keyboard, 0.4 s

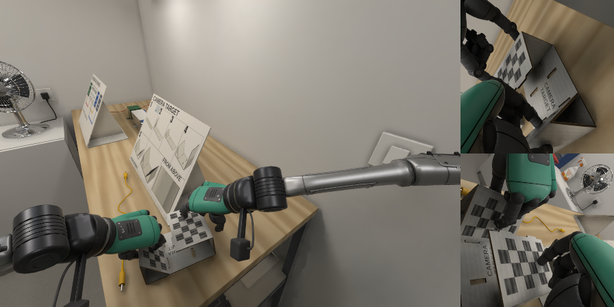R -57 380 314, -14 95 29, -94 -22 25, 48, tips 15 4 125, 15 91 125, 6 44 73, -10 41 65, -21 39 59. L -176 412 257, -18 94 30, -85 0 -53, 11, tips 15 -29 124, 15 -65 125, 6 -45 62, -11 -43 56, -22 -42 51. Base. Camera 457, 2 51 86, 100 -3 0

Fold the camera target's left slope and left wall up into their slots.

R> a7 f16 s4 k1 l6 x16 thumb 0 5 -1 index 0 -5 0 middle 0 0 -2 ring 0 0 -4 little 1 0 -3 L> x11
